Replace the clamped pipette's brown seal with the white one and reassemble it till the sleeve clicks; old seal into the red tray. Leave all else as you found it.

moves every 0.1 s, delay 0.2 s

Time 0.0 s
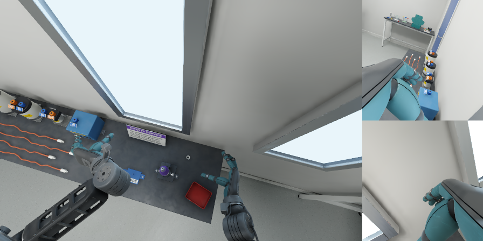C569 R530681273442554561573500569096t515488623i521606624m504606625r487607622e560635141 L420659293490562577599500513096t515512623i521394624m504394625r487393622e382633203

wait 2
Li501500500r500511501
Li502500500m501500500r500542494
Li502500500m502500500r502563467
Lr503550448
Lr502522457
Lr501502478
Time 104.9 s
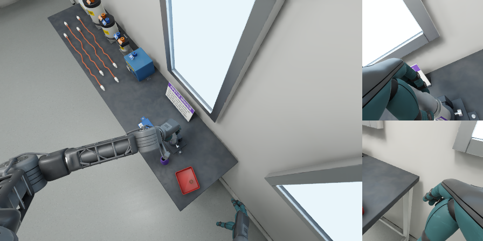C569 R547721228468591528565500576096t515488623i521606624m504606625r487607622e559620127 L485700308499600500433499426026t515478624i524437626m506438625r490458556e388632259

L499500498500537500500
L498501499500535500500
L498501499500534500500
L497501500500533500500
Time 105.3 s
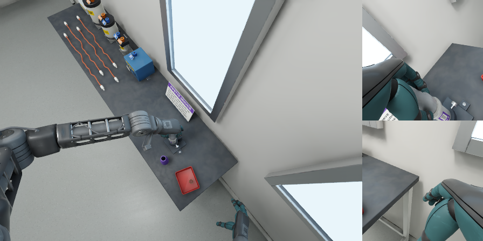C569 R547721228468591528565500576096t515488623i521606624m504606625r487607622e559620127 L485700308499600500403499477026t514478624i524437626m506437625r490458556e384618274

L497501500500534500500
L497501500501537501500
L497502501501546501500
L497502501500555501500e541502521
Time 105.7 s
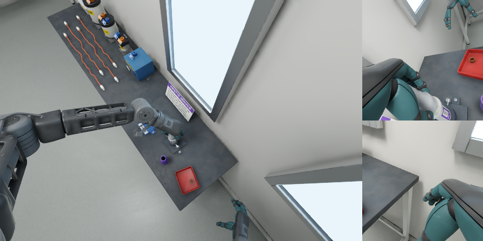C569 R547721228468591528565500576096t515488623i521606624m504606625r487607622e559620127 L485700308500600500404500527026t515478624i524436626m506437625r490458556e389614282

L497502501500559501500t500488498i498510497m500508497r500499499
L497502502501561501500
L497502502501562501500e555495517
L497503502501562502500
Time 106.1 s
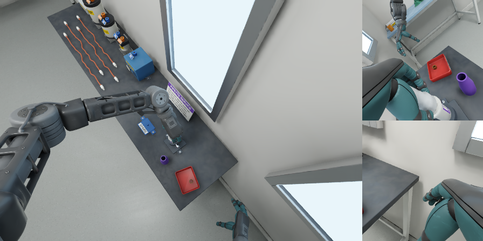C569 R547720228468591528565500576096t515488623i521606624m504606625r487607622e559620127 L485699308501600500462500592026t515477624i524436626m506437625r490457556e410614291

L498503502502561502500e548489511
L498503503502561501500
L498503503502562501500e534488507
L499502502502556502500t501491498i499507498m500506498
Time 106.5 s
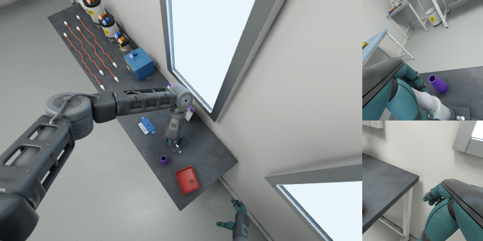C569 R547721228468591528565500576096t515488623i521606624m504606625r487607622e559620127 L484699308501600500538500592026t514478624i524436626m506437625r490457555e426612295

L500502502501534502500t501497500i500502500m500502500
L500502502501512501500t501501500i500498500m500498500
Lt500503500i500496500m500496500
Lt500505500i500493500m500493500r500500501
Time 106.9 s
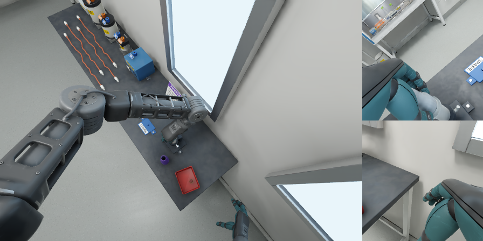C569 R547720228468591528565500576096t515488623i521606624m504606625r487607622e559620127 L484699308500600499586501552028t514479624i524436626m506437625r490457555e435607297

Lt501504500i500492500m500491500r500502505
Lt501499500m500494500r500501505
Lt501496500r500501505
L501501501500494500500t500503500i500493500m500493500r500501505
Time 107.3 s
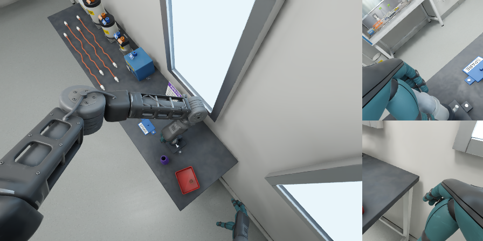C569 R547720228468591528565500576096t515488623i521606624m504606625r487607622e559620127 L484700308500600500586500551040t514483624i524428626m506428625r490458559e435607297

L501501501500473500500m500494500r500501505
L501500501499451500500e485509496
L501500500499440501500r500501502
L501500501499438501500
